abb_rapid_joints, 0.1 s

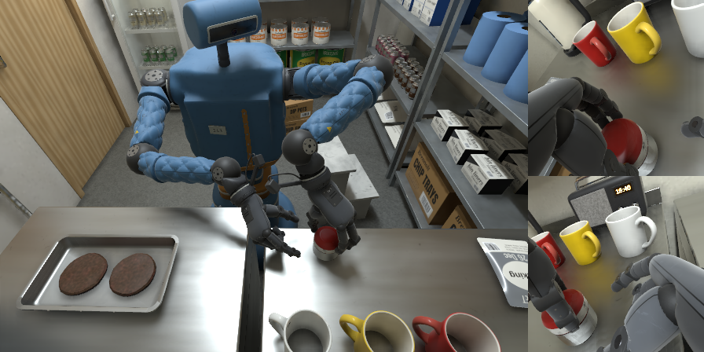R joints 89 -1 -72 75 -140 51 -74, 649 210 48, 3 82 -57, 99 -9 -6, 53, tips 17 -1 124, 28 93 125, 6 44 75, -13 40 66. L joints -45 146 58 89 80 -84 99, 660 288 62, 0 0 -100, -66 -75 0, 54, tips 16 -11 124, 27 -82 125, 6 -82 124, -13 -42 57. Torso joints 218. Camera 1009 182 600, -71 -6 -70, -4 100 -5
T_ROB_R: MoveAbsJ [88.9,-0.7,-72.3,75.3,-139.7,50.5,-73.6], vmax, fine, tool0;
T_ROB_R: g_MoveTo 52.7;
T_ROB_R: Set_thumb [17.0,-0.7,123.5];
T_ROB_R: Set_index [27.8,93.0,125.0];
T_ROB_R: Set_middle [5.6,44.0,75.3];
T_ROB_R: Set_ring [-13.1,40.1,66.3];
T_ROB_L: MoveAbsJ [-45.3,146.1,58.4,88.6,79.9,-83.9,99.3], vmax, fine, tool0;
T_ROB_L: g_MoveTo 54.4;
T_ROB_L: Set_thumb [16.4,-11.3,123.6];
T_ROB_L: Set_index [26.8,-82.0,124.8];
T_ROB_L: Set_middle [5.6,-82.3,124.5];
T_ROB_L: Set_ring [-13.5,-42.1,57.1];
Set_torso [218.2];

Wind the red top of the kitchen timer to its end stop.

T_ROB_R: g_MoveTo 52.8;
T_ROB_R: Set_thumb [17.0,-0.8,123.5];
T_ROB_R: Set_index [27.9,93.2,125.0];
T_ROB_R: Set_middle [5.6,44.1,75.4];
T_ROB_R: Set_ring [-13.1,40.1,66.2];
T_ROB_L: MoveAbsJ [-45.4,146.4,58.2,89.5,80.3,-84.6,100.9], vmax, fine, tool0;
T_ROB_L: g_MoveTo 39.5;
T_ROB_L: Set_thumb [17.7,-30.3,121.5];
T_ROB_L: Set_index [25.8,-72.8,124.5];
T_ROB_L: Set_middle [5.6,-73.0,123.3];
T_ROB_L: Set_ring [-13.3,-41.4,57.7];
